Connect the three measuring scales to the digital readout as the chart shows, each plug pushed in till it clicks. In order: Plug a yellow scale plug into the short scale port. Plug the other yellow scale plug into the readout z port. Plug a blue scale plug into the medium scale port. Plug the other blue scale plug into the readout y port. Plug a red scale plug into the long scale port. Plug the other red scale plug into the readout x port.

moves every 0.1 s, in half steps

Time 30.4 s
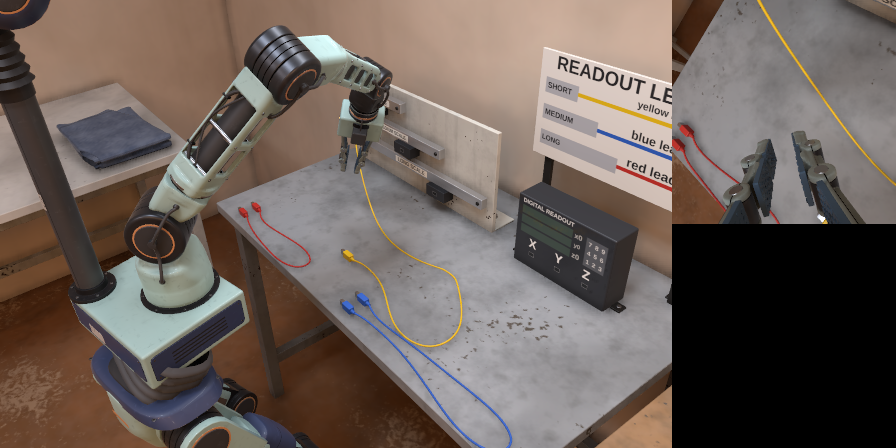C534 R495684583479590538597524497020e474584485

R500532435499464513500
R500536435499464513500
R499542436500464511500
R500546439500464511500
R499546441500464511500
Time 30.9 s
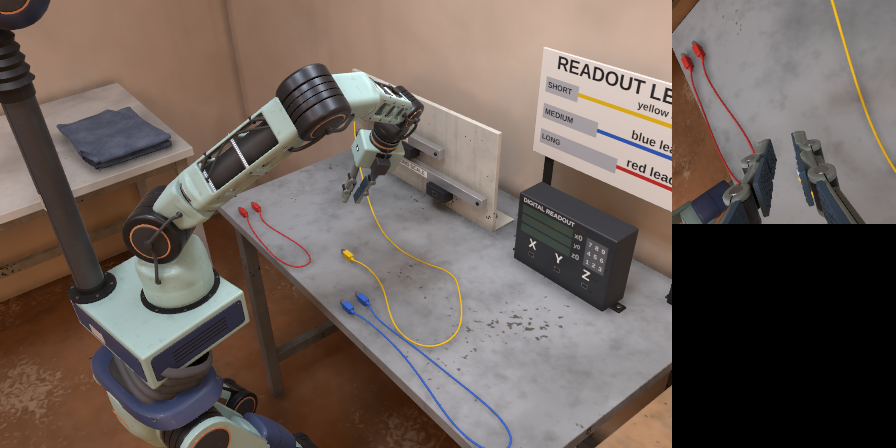C534 R495694565458587527589534529020e484597477

R500550444500464511500
R499550447500466511500
R498546458499476508500
R499538467e514528488
R500526478500498500500
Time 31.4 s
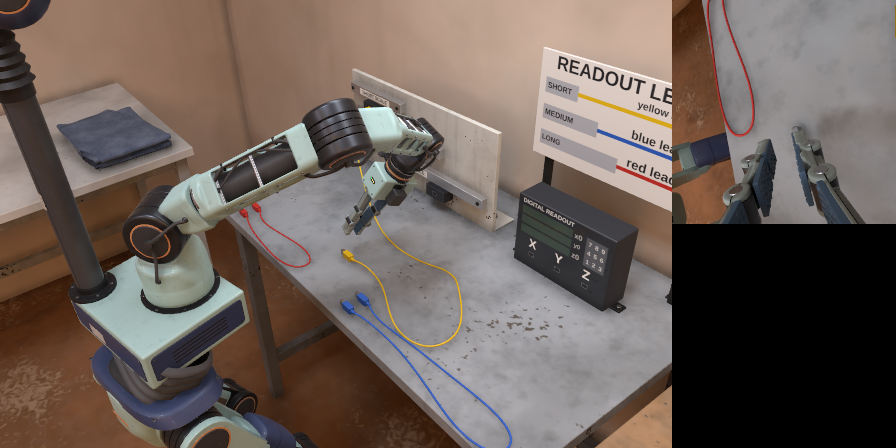C534 R494707552446583515576541550020e492609475

hold
R501502498
hold
hold
R498518504
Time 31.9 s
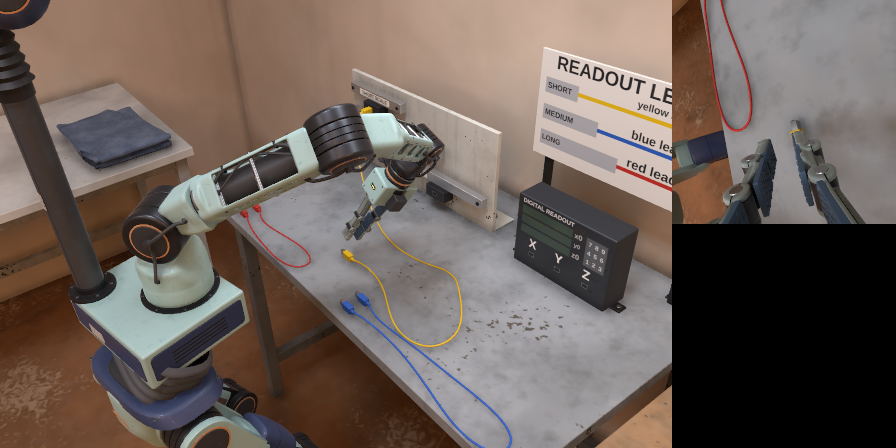C534 R494708550446583515576541550020e492610474

R497538507
R496550509
R496550509
R495536507
R497520501
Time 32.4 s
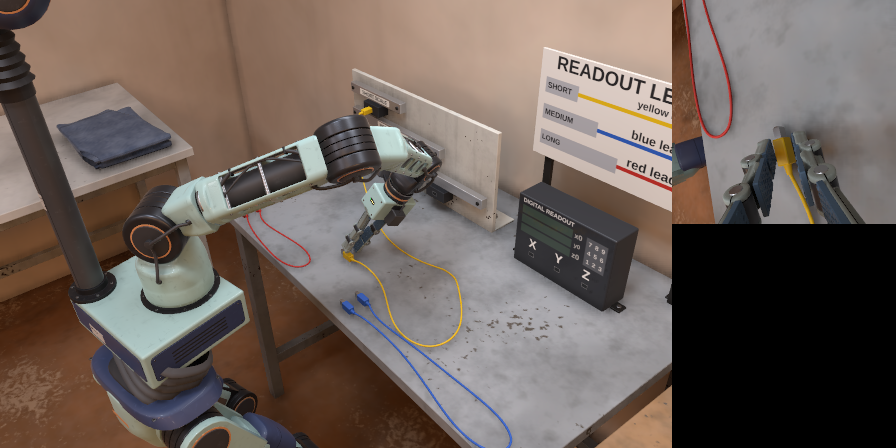C534 R493720553446583515576541550020e495616477

R495508496
R492504494
R490504493
R491504492502500496500
R491506492508500486500
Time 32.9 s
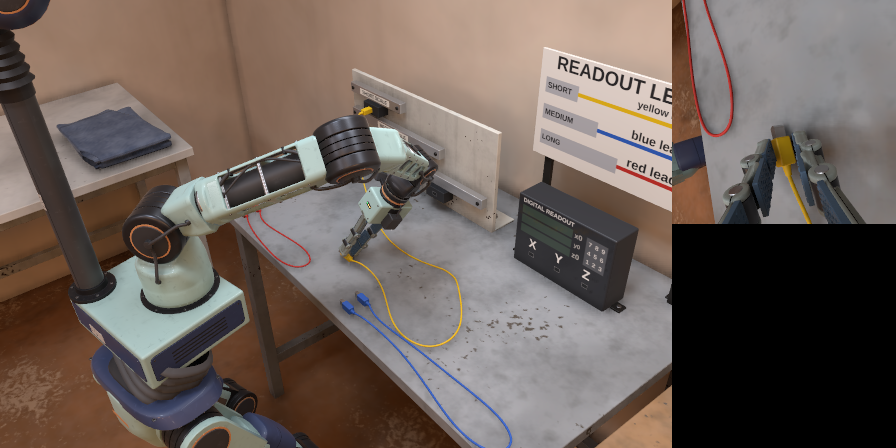C534 R491721551447583515577540550021e494615475

R491506492515500476500
R492506492519500471500
R493502491521500470500
R496502490522500468500
R498502488519500471500
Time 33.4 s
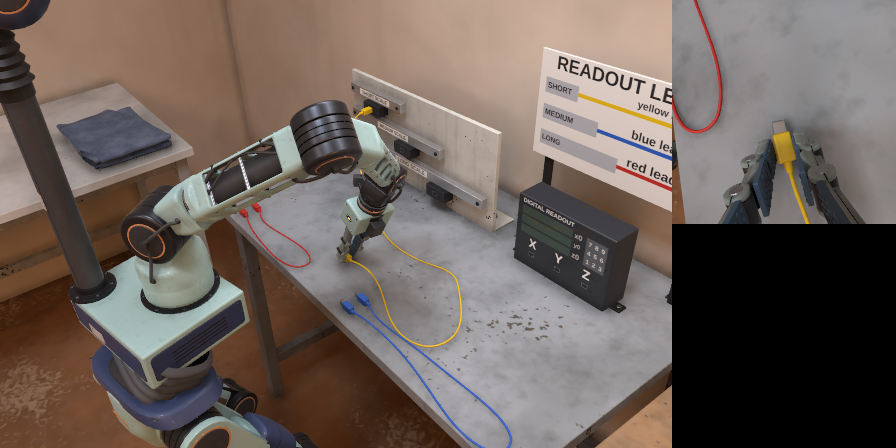C534 R489722549470590531583509555020e487603464

R501500494512500483500
hold
hold
R500500500500500500480
hold
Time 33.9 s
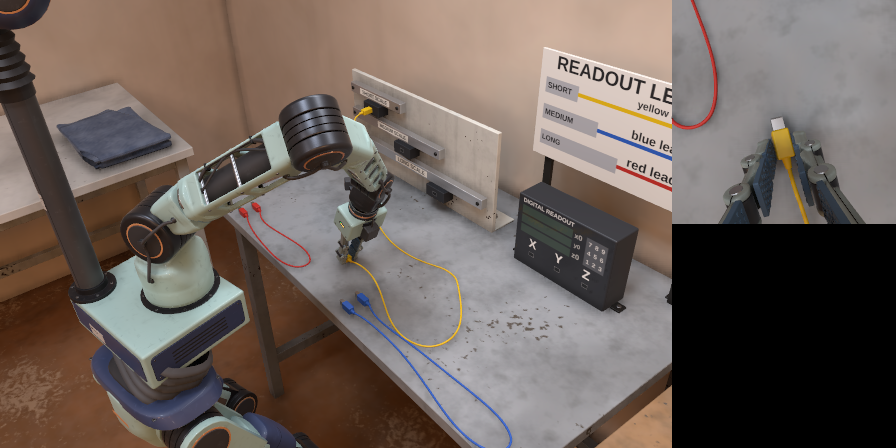C534 R489722548477591536584499555019e484600461

hold
hold
hold
hold
R501480498500504500500
R504454495500508500500
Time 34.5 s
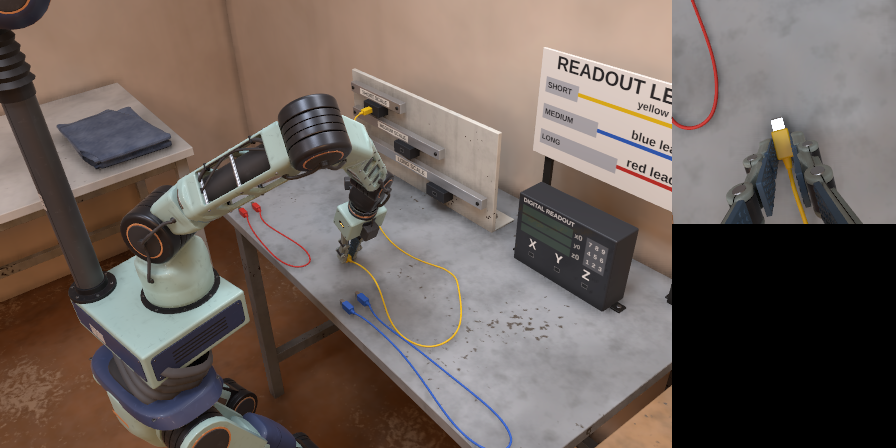C534 R489721548478591536584499554016e483599461

R517432486500518500500e460460468
R533424473500528500500
R555438454502534501500
R573458440502538501500
R583478433504538502500
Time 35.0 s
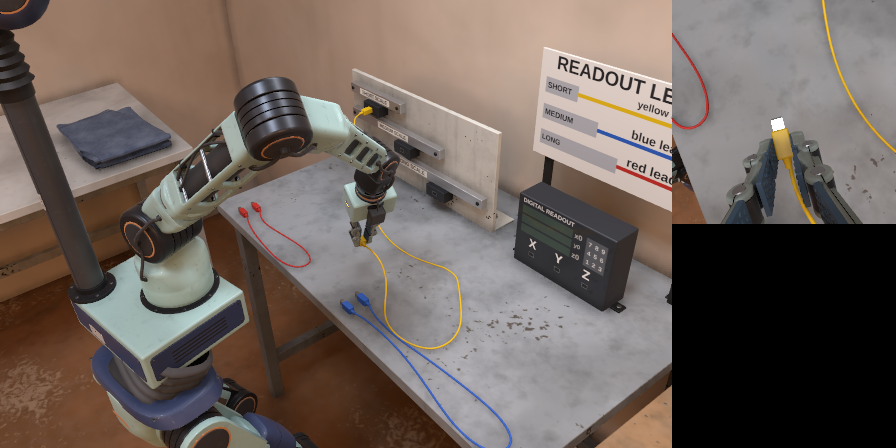C534 R501704538489591541595499530016e470589450

R584488429502538501500
R585494428500538500500
R584494429500538500500
R584492431501538498500
R585492428501538498500
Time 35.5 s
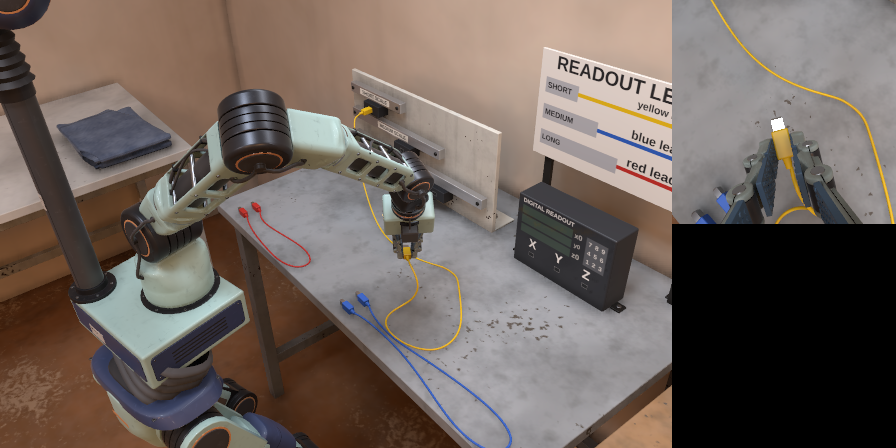C534 R524701518504590544600499494016e465589442

R584492429501538498500
R585496432501538498500
R588498436501538498500e509514493
R591504441500536500500
R596512448500538500500
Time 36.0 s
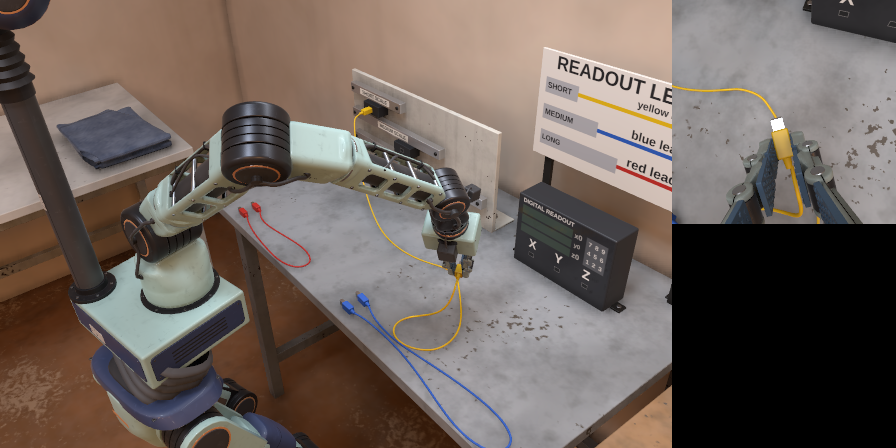C534 R548700499519589541591500459016e467593439

R597518457501538498500
R601524463499538497500
R601528471499538497500
R604532481499538497500
R605532488501538498500
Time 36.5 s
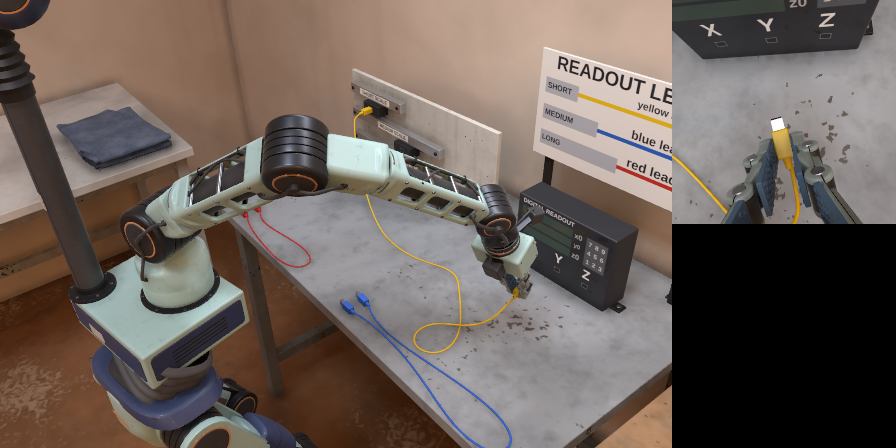C534 R575707489532589533571500430016e479602447

R601530504501536498500
R588526518499530497500
R565520526497518497500
R542514524
R522504516
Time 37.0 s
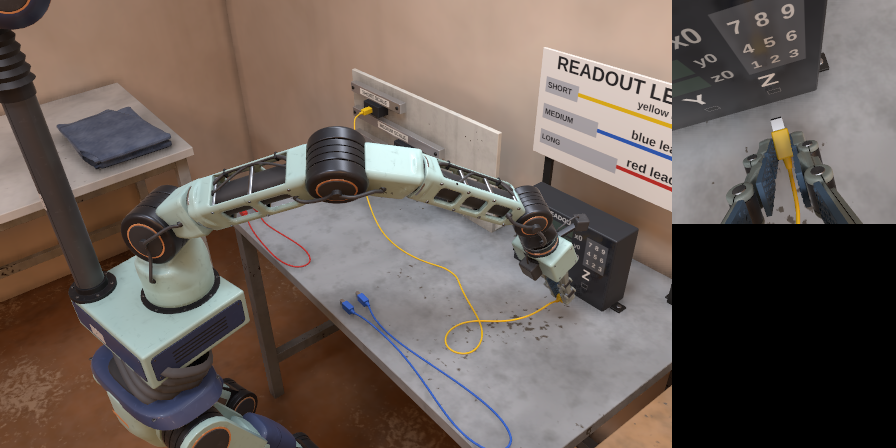C534 R596714493539589525555500416016e491614460

R506502507501500498500
hold
hold
R515500506
R529500513499500502500
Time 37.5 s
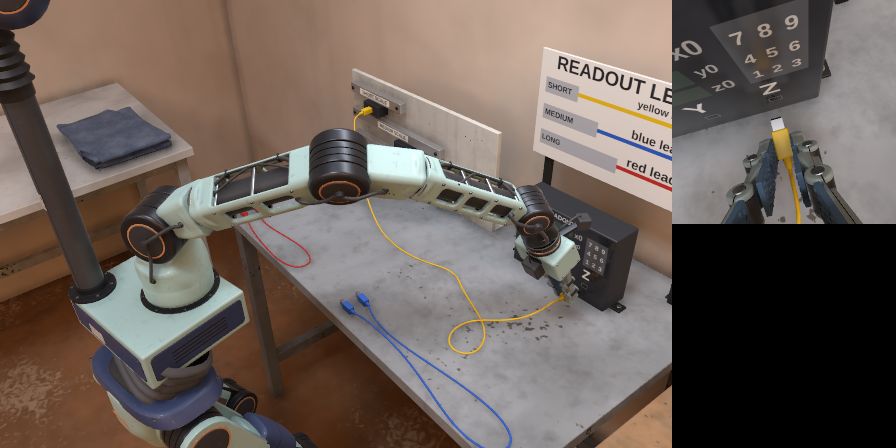C534 R598714494539588525555499416016e492616461

R530500515
R524500515
R519498512
R522498516
R527498518
